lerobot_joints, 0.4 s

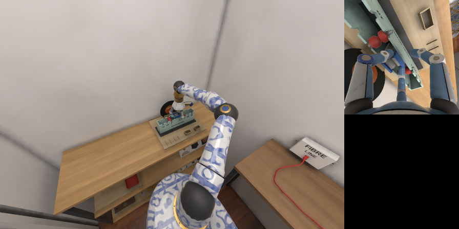R joints 60 66 79 80 -64 85 -108, 562 -198 927, -1 -1 -100, -56 83 0, 43, tips 0 -29 147, 26 15 146, -25 15 146. Torso joints 502. Base. Camera 15 115 1532, 66 -32 -68, -43 -90 0
{"j1.pos": 60.5, "j2.pos": 65.8, "j3.pos": 78.9, "j4.pos": 79.8, "j5.pos": -64.3, "j6.pos": 84.7, "j7.pos": -108.1, "grip.pos": 30, "thumb_x.pos": 0.0, "thumb_y.pos": -29.1, "thumb_z.pos": 146.7, "index_x.pos": 25.9, "index_y.pos": 15.2, "index_z.pos": 146.2, "middle_x.pos": -25.2, "middle_y.pos": 14.5, "middle_z.pos": 146.2, "t1.pos": 502.5, "forward.pos": 0.0, "left.pos": 0.0, "turn_left.pos": 0.0}

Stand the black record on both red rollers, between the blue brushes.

{"j1.pos": 60.1, "j2.pos": 65.0, "j3.pos": 79.1, "j4.pos": 79.2, "j5.pos": -63.8, "j6.pos": 85.5, "j7.pos": -108.2, "grip.pos": 31, "thumb_x.pos": 0.0, "thumb_y.pos": -28.3, "thumb_z.pos": 146.7, "index_x.pos": 24.9, "index_y.pos": 14.6, "index_z.pos": 146.2, "middle_x.pos": -24.9, "middle_y.pos": 14.7, "middle_z.pos": 146.4, "t1.pos": 502.5, "forward.pos": -0.1, "left.pos": -0.1, "turn_left.pos": 0.0}
